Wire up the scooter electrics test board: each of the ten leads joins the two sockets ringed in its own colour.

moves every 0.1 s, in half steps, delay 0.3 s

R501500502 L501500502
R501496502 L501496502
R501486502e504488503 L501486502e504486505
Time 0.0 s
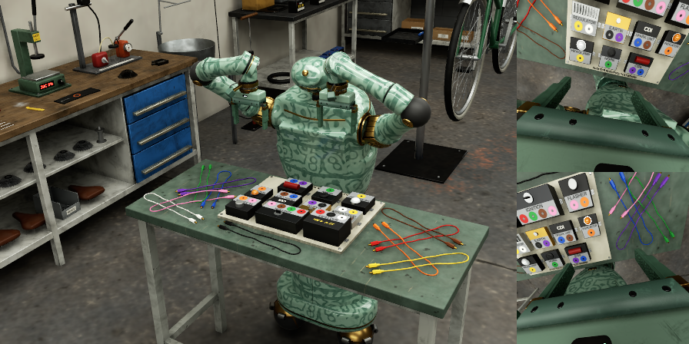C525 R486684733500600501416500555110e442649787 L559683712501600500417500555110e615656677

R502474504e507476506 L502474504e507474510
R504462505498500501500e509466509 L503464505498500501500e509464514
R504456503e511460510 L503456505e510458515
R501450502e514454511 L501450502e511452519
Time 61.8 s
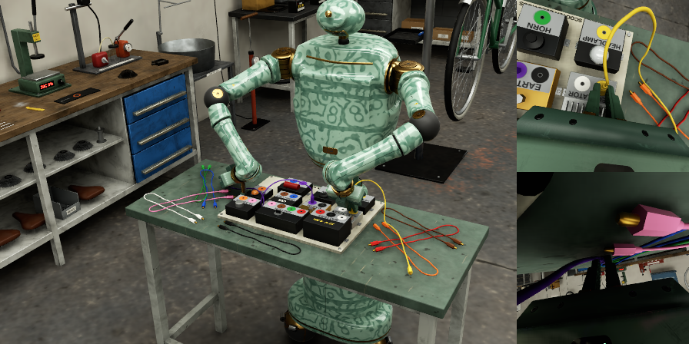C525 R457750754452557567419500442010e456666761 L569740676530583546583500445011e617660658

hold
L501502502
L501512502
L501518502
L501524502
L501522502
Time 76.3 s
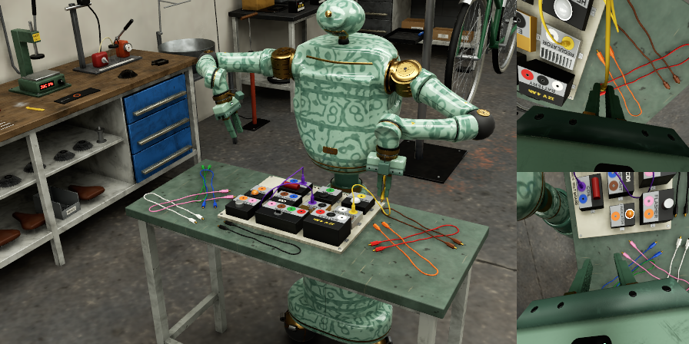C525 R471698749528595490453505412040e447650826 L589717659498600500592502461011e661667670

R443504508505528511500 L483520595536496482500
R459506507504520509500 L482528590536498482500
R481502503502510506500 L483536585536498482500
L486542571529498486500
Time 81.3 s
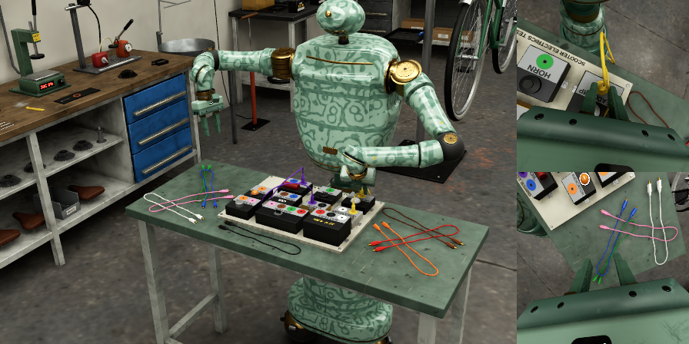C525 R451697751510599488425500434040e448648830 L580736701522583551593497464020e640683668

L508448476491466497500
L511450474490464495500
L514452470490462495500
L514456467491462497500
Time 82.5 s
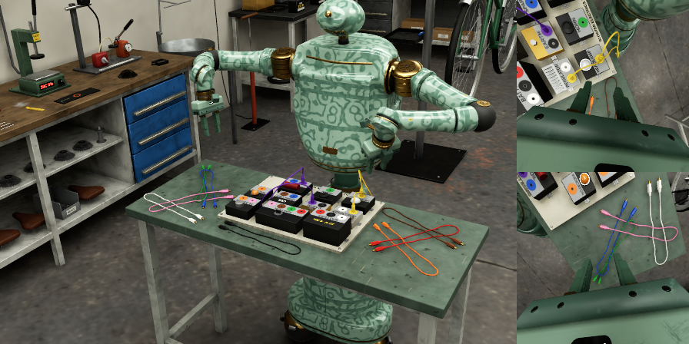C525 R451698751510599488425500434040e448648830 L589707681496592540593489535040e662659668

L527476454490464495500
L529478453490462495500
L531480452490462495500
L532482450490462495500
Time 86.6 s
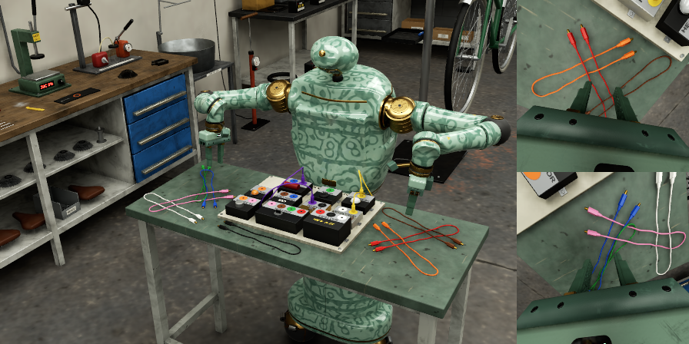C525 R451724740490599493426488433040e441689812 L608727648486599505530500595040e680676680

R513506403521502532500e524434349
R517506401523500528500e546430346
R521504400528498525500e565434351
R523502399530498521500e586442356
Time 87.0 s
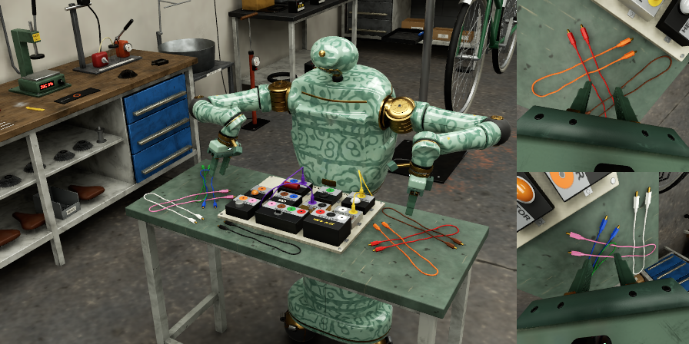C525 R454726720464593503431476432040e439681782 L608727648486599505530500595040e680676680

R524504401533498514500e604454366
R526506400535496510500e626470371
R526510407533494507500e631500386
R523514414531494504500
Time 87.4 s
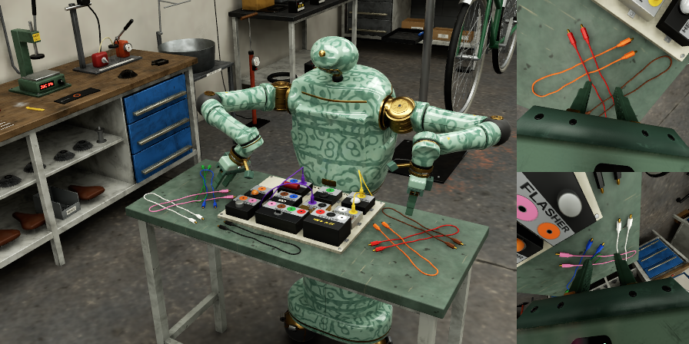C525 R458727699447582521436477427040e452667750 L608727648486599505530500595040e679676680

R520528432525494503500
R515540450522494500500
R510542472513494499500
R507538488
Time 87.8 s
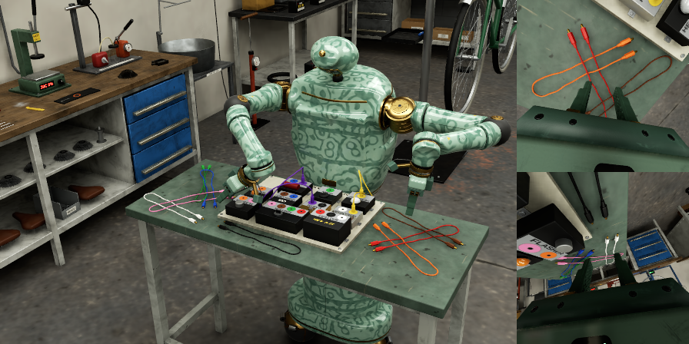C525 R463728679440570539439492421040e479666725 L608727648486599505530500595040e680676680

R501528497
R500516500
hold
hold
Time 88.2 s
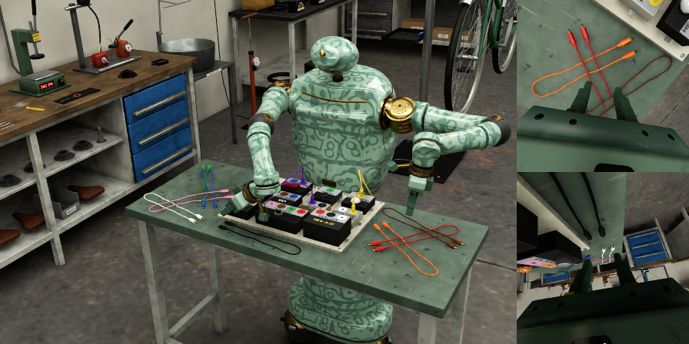C525 R465735672438565544441500419040e496679718 L608727648486599505531500595040e680676680

R498502501
hold
hold
R490510507500500500482
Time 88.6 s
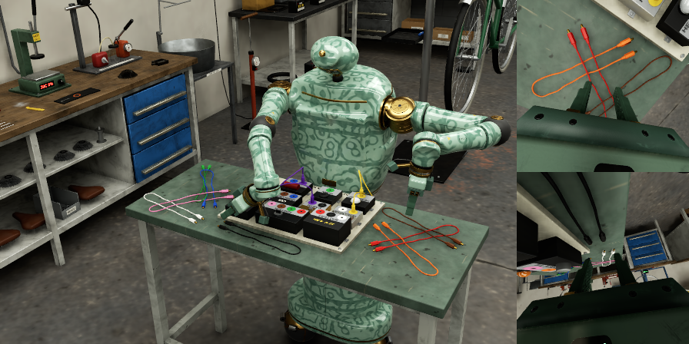C525 R465737672439565544442500419040e497681718 L608727648486599505530500595040e680676680

R478524510
R475538509
R480546506
R489546505
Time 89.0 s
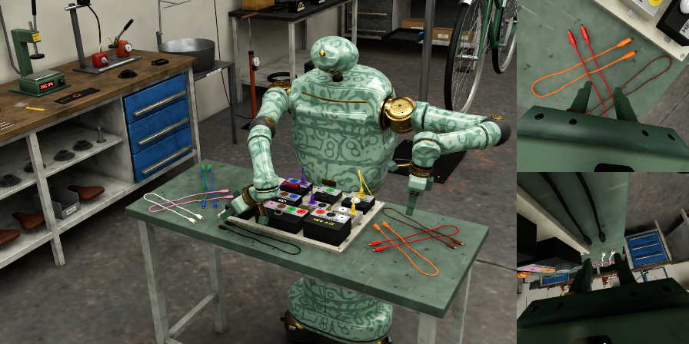C525 R464737672439566544442500419029e496681718 L608727648486599505530500595040e680676680

R494538502
R497528499
R500518500
hold
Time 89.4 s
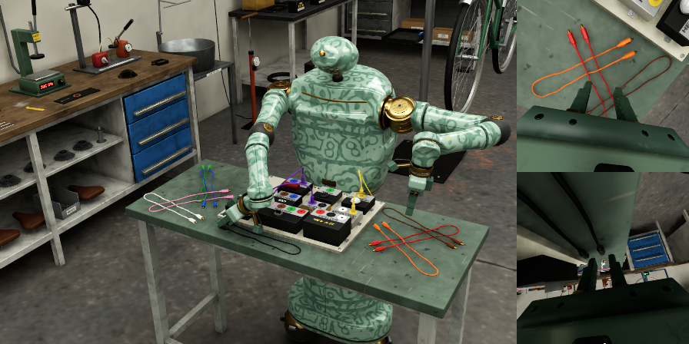C525 R460747674439566544441500419022e496688719 L608727648486599505530500595040e680676680

R500508500500500500478
hold
hold
hold
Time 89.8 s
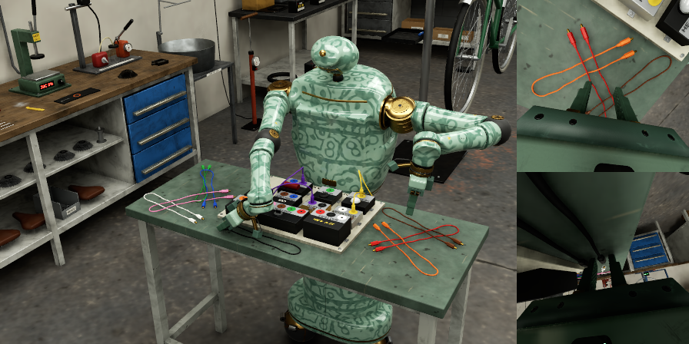C525 R460750674438565544442500419022e501693719 L608727648486599505530500595040e680676680

hold
hold
hold
hold
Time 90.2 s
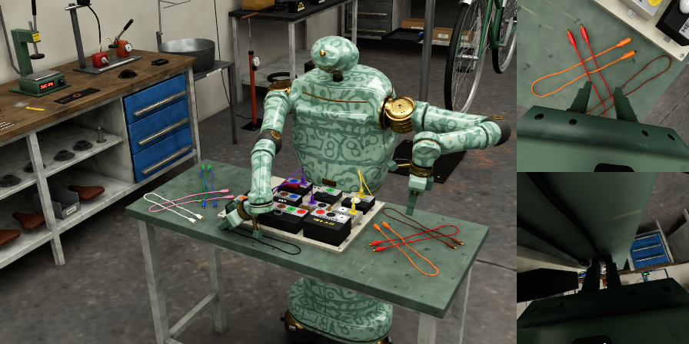C525 R460750674438565545441500419011e502694718 L608727648486599505530500595040e680676680

R499502498
R499492498
R499482498
R498470501
R499458503498496497500
R501448502496490493500
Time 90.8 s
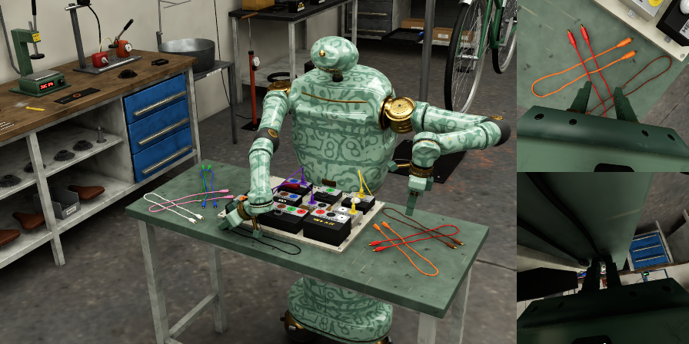C525 R460749673438565544442500419011e500693718 L608728648486599505530500595040e680676680

R498434501490482488500e416416528
R499422503486476483500
R499416506485472481500
R499418510485470481500
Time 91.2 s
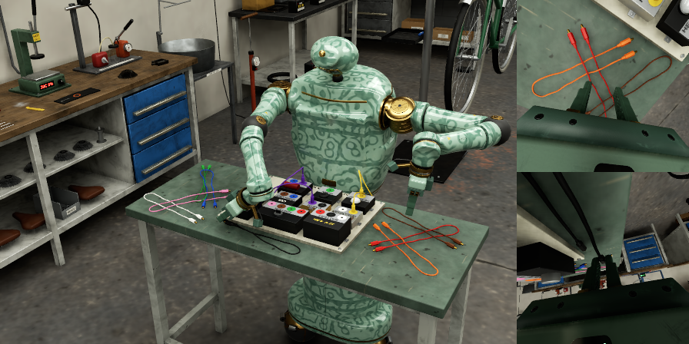C525 R460740673438568539446500416011e490681720 L608727648486599505530500595040e680676680

R499418513484468482500
R499418520484468482500
R499420527485470481500
R498424534485470481500
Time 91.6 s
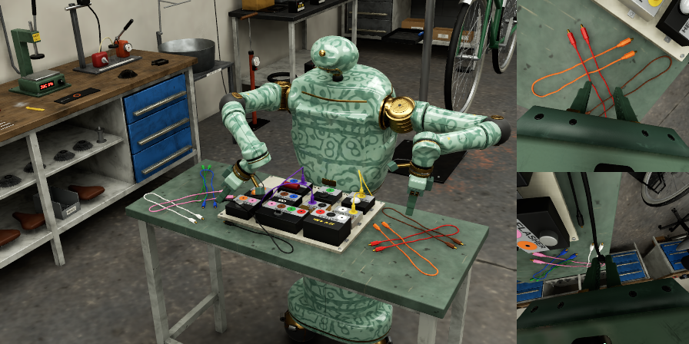C525 R459723674442580518465495406011e472663730 L608727648486599505530500595040e680676680

R498432542485470481500
R498434549485468481500
R500440555485470481500
R500444559484470479500
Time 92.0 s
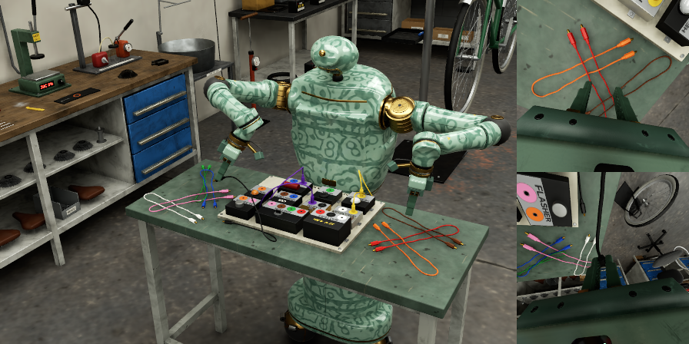C525 R459706680452588495486487402011e458653747 L608727648486599505530500595040e680676680

R499448565485468481500
R500452569485468481500
R501458571485470481500
R501462571487470480500
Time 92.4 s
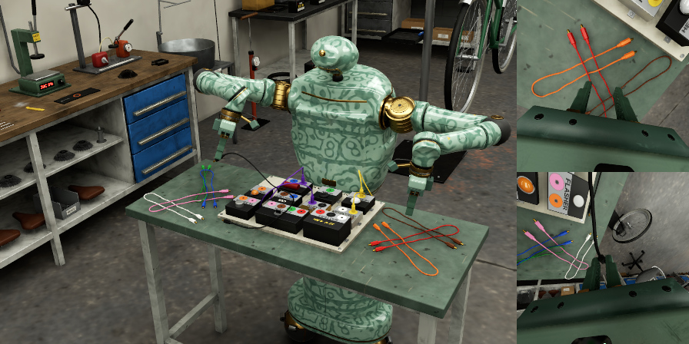C525 R459693692468591475506476403011e447651768 L608727648486599505530500595040e680676680

R502464573487468480500
R503466574485468481500
R503466579484468479500
R503466579486468478500
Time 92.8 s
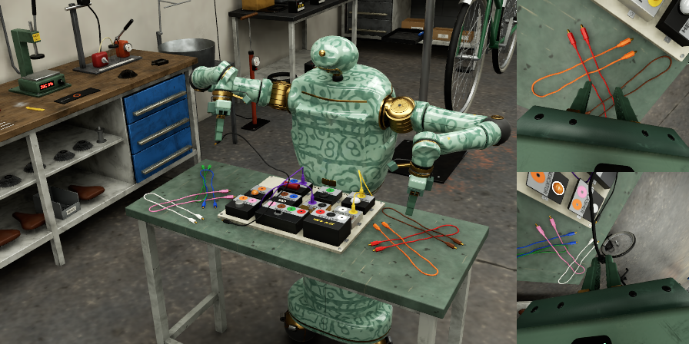C525 R459684707488591460523463410011e441656791 L608727648486599505530500595040e680676680

R503468579487468480500
R505466578485468481500
R505466578485470481500
R503464579487468480500
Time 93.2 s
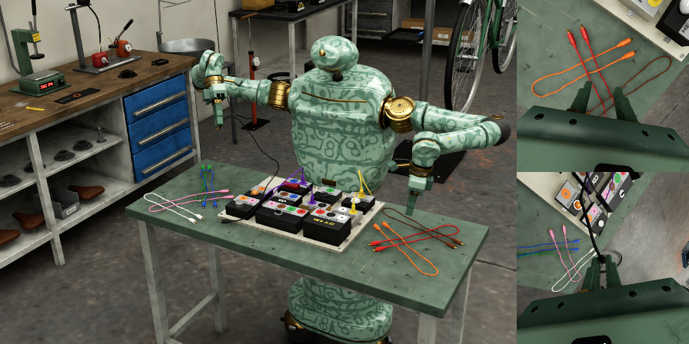C525 R460677723511585449537449422011e441664811 L608727648486599505530500595040e680676680

R503458579486468478500
R506456575486468478500
R505452571485470481500
R503450560487472484500
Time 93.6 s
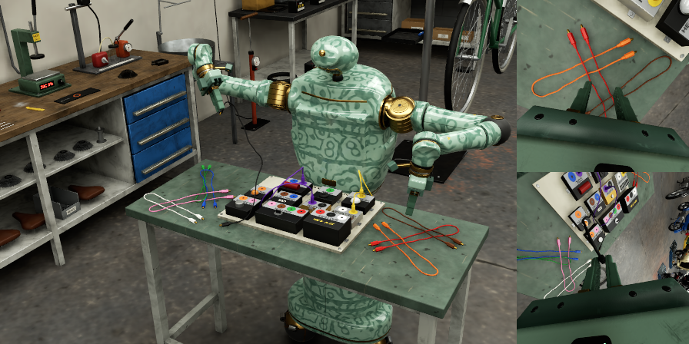C525 R461669740534576445545435438011e445670827 L608727648486599505530500595040e680676680

R501448549492482488500
R501450538498490494500
R500452526
R499456517
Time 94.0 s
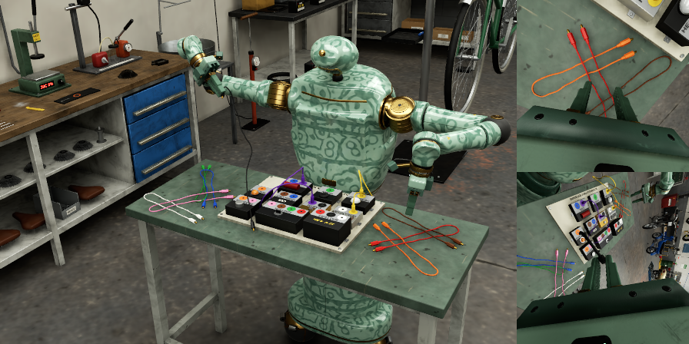C525 R462659754554565446547424455011e449673833 L608727648486599505530500595040e680676680

R499464510
R500470504
R501476502
R501482502
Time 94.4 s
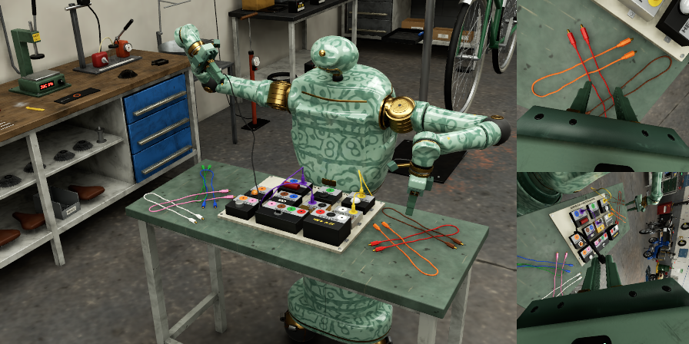C525 R462649759556564448547423456011e447671831 L608727648486599505530500595040e680676680

R501490502
hold
hold
hold
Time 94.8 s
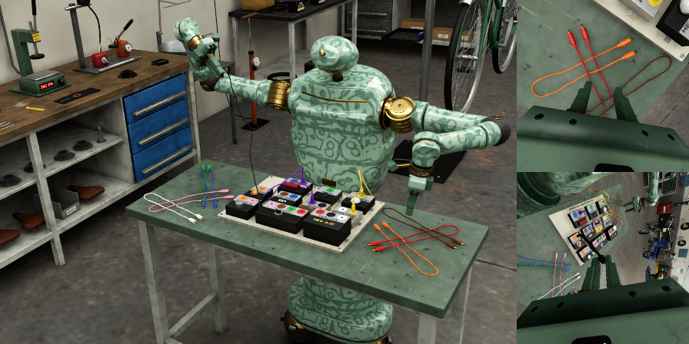C525 R462645759556564448547423456011e446668828 L608727648486599505530500595040e680676680

hold
hold
hold
hold
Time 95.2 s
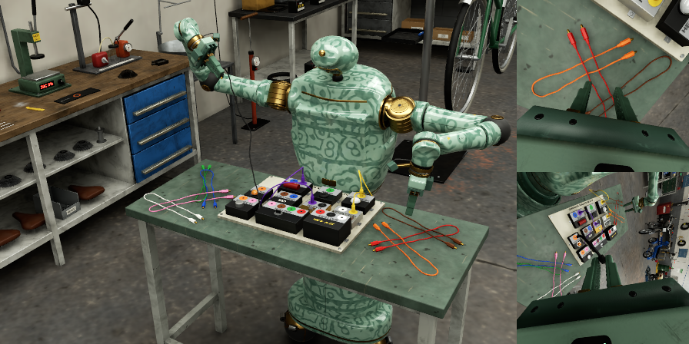C525 R462645759556564448547423456011e446668828 L608727648486599505530500595040e680676680

R501492502 L500492500
R502478503e501482502 L501478502e501484502
R503462505498500501500e502466503 L501462502e501470502
R503450505e502456499 L502450503e499464503
R502446503e498456489 L501448502e498468501
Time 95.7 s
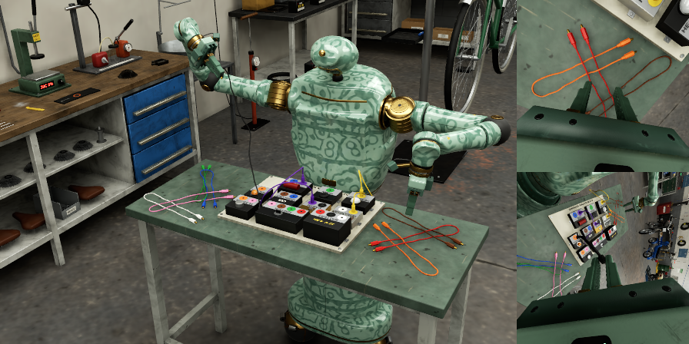C525 R462644759556564448547423456011e446668827 L608727648486599505530500595040e680676680

R500452500e499458491 L500452500e498470501
R499462498e501464497 L500460500e498474501
R500466500e501468497 L500466500e498478501
R501468502e502470499 L500470500e498478501
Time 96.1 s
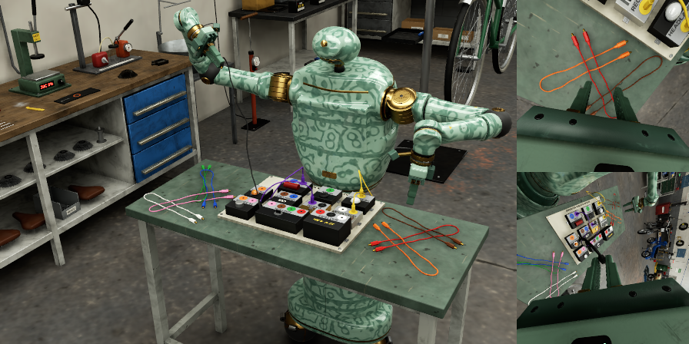C525 R462634760556564447547423457011e446660827 L608717649486599505530500595040e679669680

R500468500e502470499 L500470500e499476503
R500466500e501468497 L500466500e498476501
R500464500e500468496 L500464500e498476501
R500464500e501466497 L500464500e498472501
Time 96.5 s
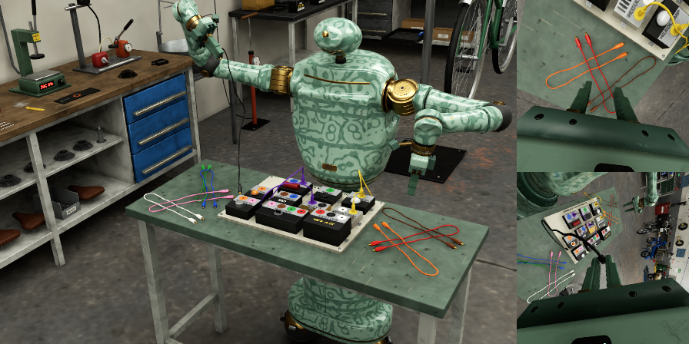C525 R462627760556564447547423457011e446652826 L608709648486599505530500595040e679664680

R499464498e502464499 L500464500e498470501
R499468498e502466499 L501468502e498470501
R499476498e502472503 L500478500e498476501
R499490498e502486503 Le498486501
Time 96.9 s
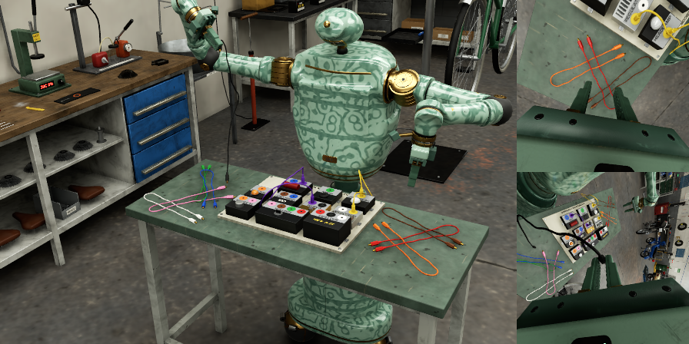C525 R462619760556564447547423457011e446645825 L608702648486599505530500595040e679658680

hold
R500500500502500499500
hold
hold
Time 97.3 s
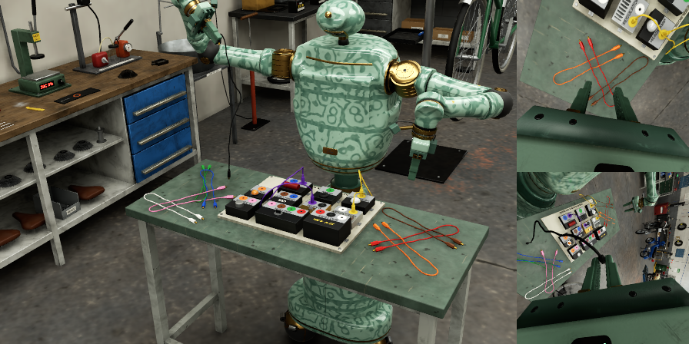C525 R462614759556564447547423457011e447639826 L608697648486599505531500595040e678653681

hold
hold
hold
hold
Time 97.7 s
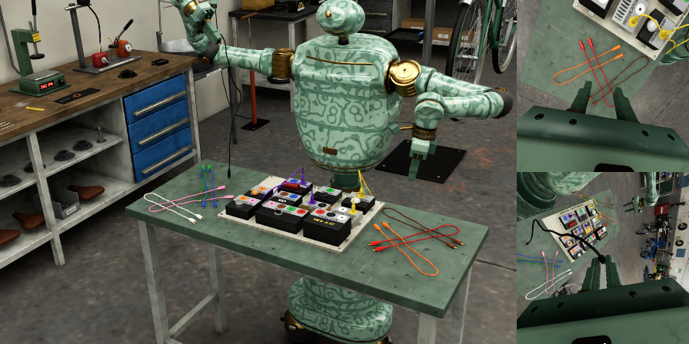C525 R462615759556564448547423456011e447640825 L608698648486599505531500595040e678653681

hold
hold
hold
hold
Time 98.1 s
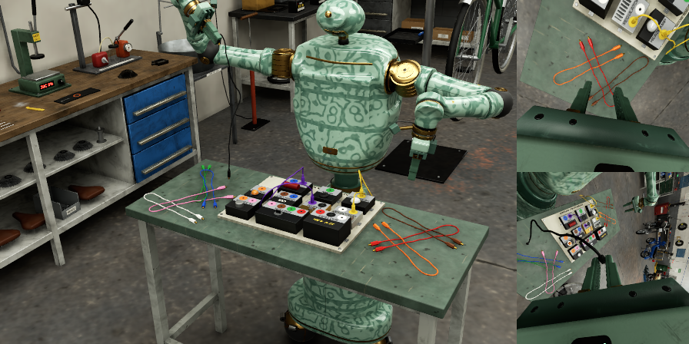C525 R462615759556564448547423456011e447640825 L608698648486599505531500595040e678653681

R512504490503504498500 L499502484501514494500
R525510476507508496500 L499504465502530492500
R535520458509510492500 L498508456502536492500
R542530444512512490500 L499510455499536491500
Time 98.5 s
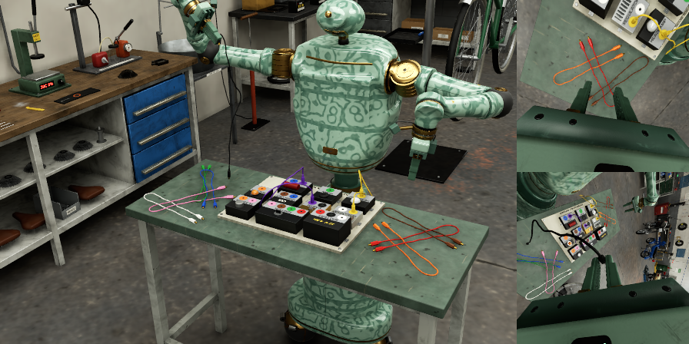C525 R462615759556564448547423456011e447640825 L608698648486599505530500595040e678653681

R547546436516516487500 L501510454499538491500
R549558432517518486500 L501510454499538491500
R546570432519520485500 L500512452498538494500
R544578431519520485500 L502514448497538495500
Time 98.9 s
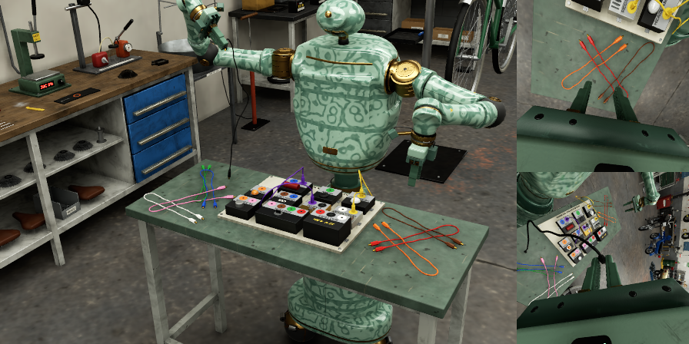C525 R468619751556565448539424448011e446641822 L608699640494599508552496585040e670659674

R541582438519520485500 L505516449494538494500
R540586441520520487500 L507520448492538495500
R541588445520520487500 L510526446491536497500e465538494
R542590447520522487500 L516534444488536496500
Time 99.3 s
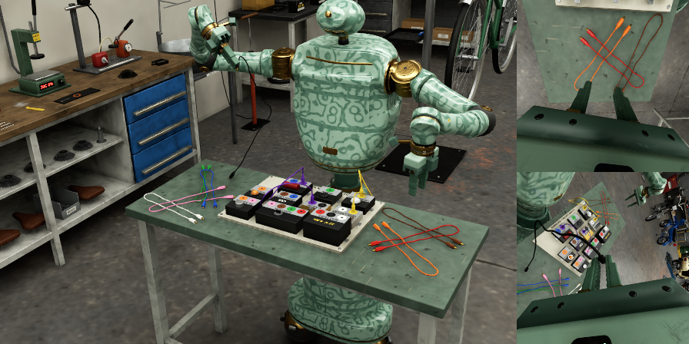C525 R478634736555567450524430433011e444646818 L608702629501600509574493567040e662664669

R544592450520522487500 L527546457482534498500
R544592455520522487500 L536554472477532498500
R547594458520522487500 L544556495472528497500
R548594460518522488500 L548552514467524497500
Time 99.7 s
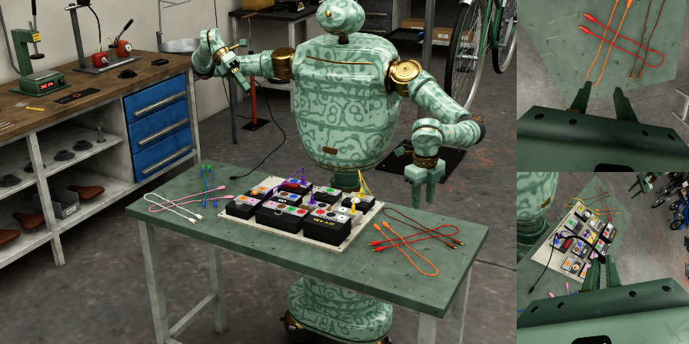C525 R487652724555569452506439421011e443652812 L610707618505600503589494545040e654671668

R550592463518522488500 L545542528465518497500e578528573
R552594466518522488500e512554456 L542536535463512495500
R554594470518522488500 L537534538463506495500
R557592470518522488500 L532530539462502493500
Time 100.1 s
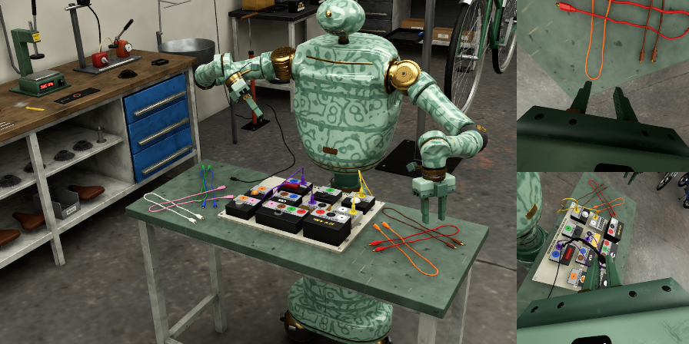C525 R497672715554570453488452413011e443660804 L618719616505599484597499526040e663681677

R560592471520522490500 L529528538461500492500e545518576
R562590474520522490500 L529526538463496491500e531530578
R563590476520522490500 L531524537465492490500e521534577
R565588475518522488500 L530522535466490488500
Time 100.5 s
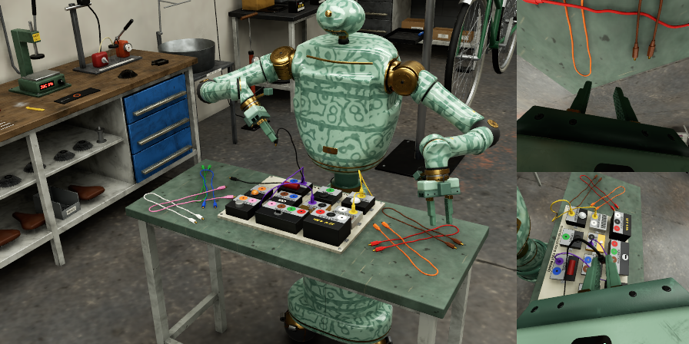C525 R509692708553572455470466411011e447671794 L626726624506590457598502519040e678683693

R567586475518524488500 L528522536469490489500
R569584474520524490500 L524524537474492489500
R566578474518522491500 L518522529484494494500
R562574471516520492500 L510520520
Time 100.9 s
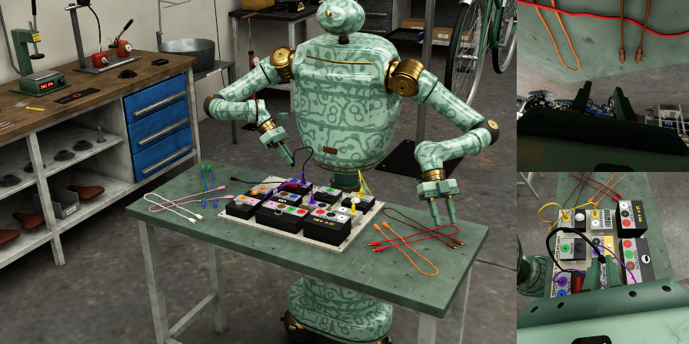C525 R523711702553573457454482413011e453684785 L632731631514575436597502523040e683690709

R554562472513514494500 L507512510499500498500
R543548474508508497500 L503508505
R530536480
R519526485500502500500
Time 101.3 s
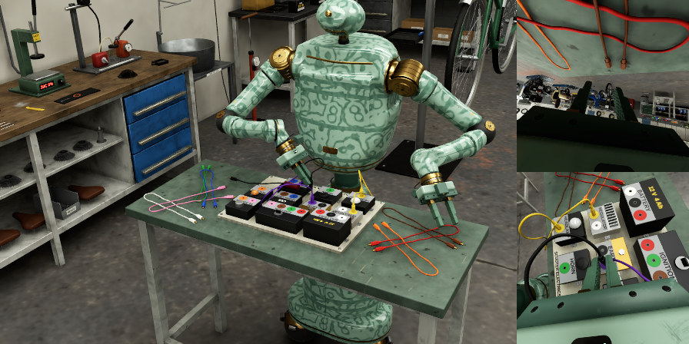C525 R537728697552575459440497420011e465696777 L636735638520566427596501527040e684693718

R514516489
R510510493
R510510493
hold
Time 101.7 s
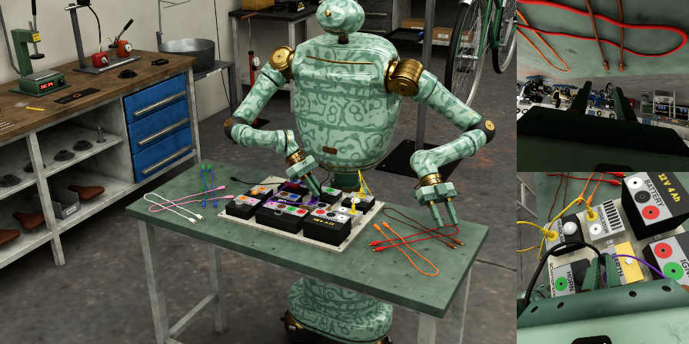C525 R543735693551576459437501423011e472701772 L636736638520565427596500527040e684692719

hold
hold
hold
hold
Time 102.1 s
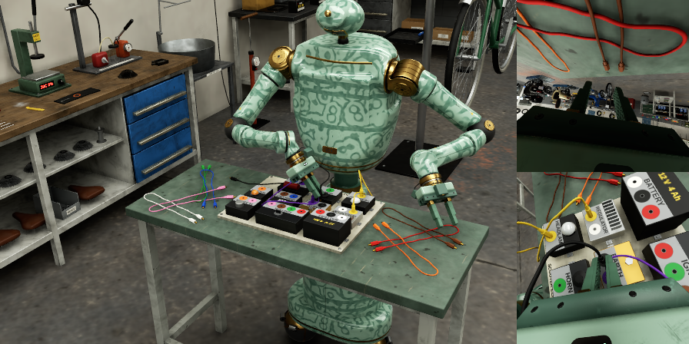C525 R543736693550576459436500423011e472701772 L636736638520565427596500527040e684692719

L504502495
hold
hold
hold
R513512491 L505512485500500500484
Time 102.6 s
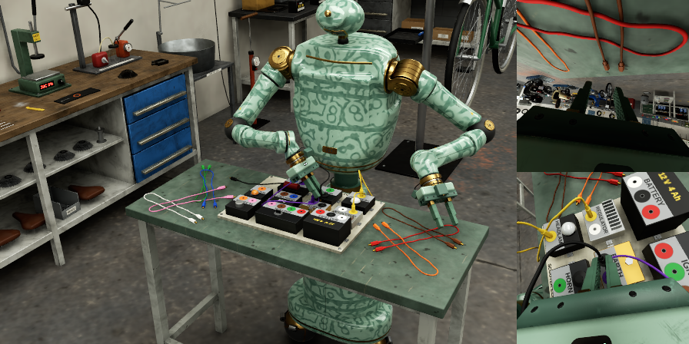C525 R543736693550576459436500423011e472701772 L636736638520565427596500527040e684692719

R517516489 L509526473
R518518488 L509540470
R516516492 L508548476
R515516493 L505546485
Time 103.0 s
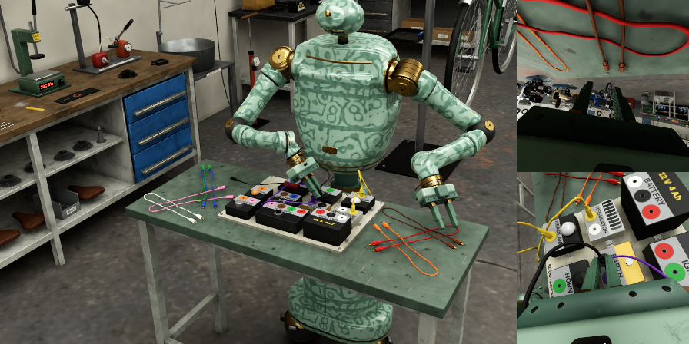C525 R544736692550576458436500423011e472701772 L636738636520565427596500527024e684692718

R513518491 L503542491
R513522491 L504532495501500502500
R515524493 L502522496501500502476
R515528493 L502512496
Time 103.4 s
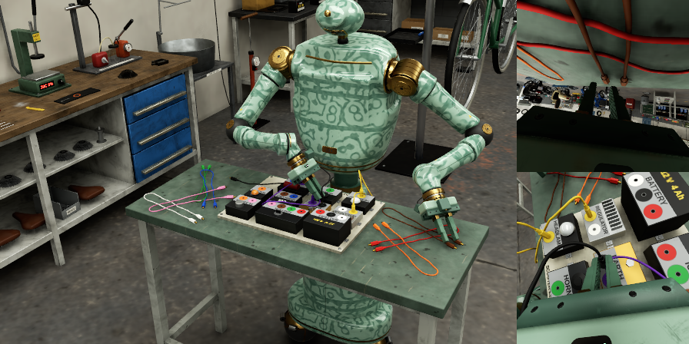C525 R544737692550576458436500423011e473702772 L637747632520565427596500527024e681694715

R515530490
R515528490
hold
R504502495500500500500 L502504496
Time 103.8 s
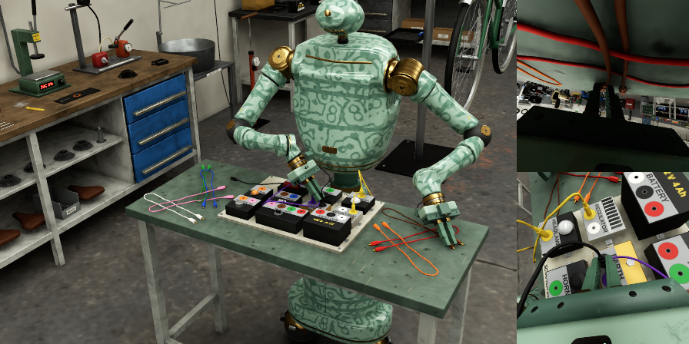C525 R544739692550575458436500423011e474703772 L637750632520565427596500527011e680695715

hold
L504504495500500500500
hold
L502504496
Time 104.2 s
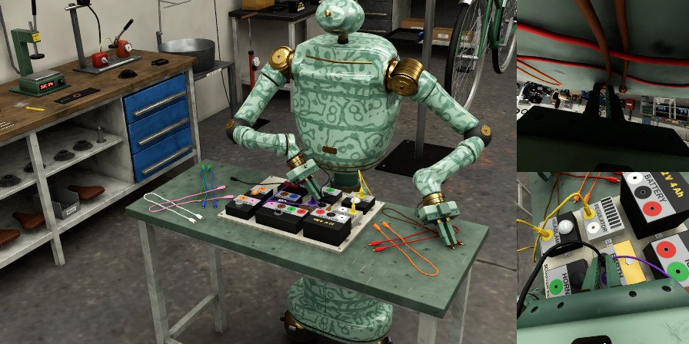C525 R543738692550575457436499423011e473703773 L637750632520565427596500527011e681695715

R509508492 L502502496
R507494493 L502488496
R507480493500496500500 L505468492501500502500
R508474495500486500500 L509446485500500507500
R509472496500474500500 L515430476499498513500
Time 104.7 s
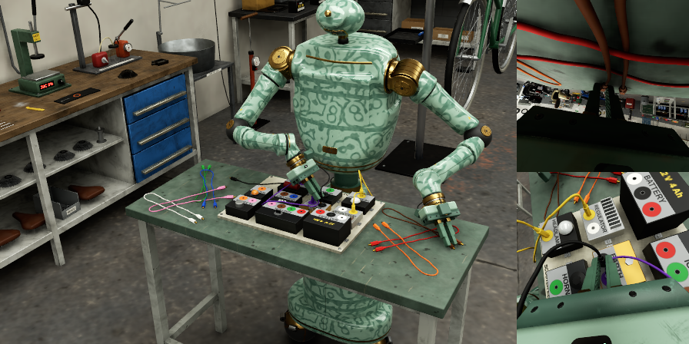C525 R544738692550575457436499423011e473703773 L638750632521565427596500527011e681696716

R508472497500466500500 L523418461498498518500
R507474500500462500500 L526412452498498523500
R504474502500460500500 L528406451496498524500e524450494
R499476503500460500500 L530402450496498524500e519462500
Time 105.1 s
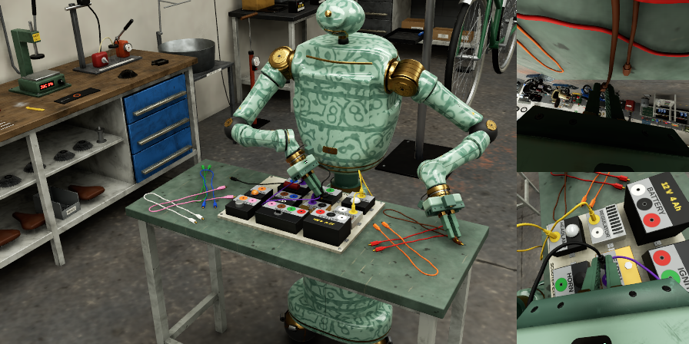C525 R544732692554576463443500418011e471699769 L639739629518566427596505527011e685689714

R500478500500462500500 L530402454496498524500
R501480494501462502500 L527398461496498527500
R502492492501462502500 L524392470496498527500
R502506492500462500500 L520388483496500527500
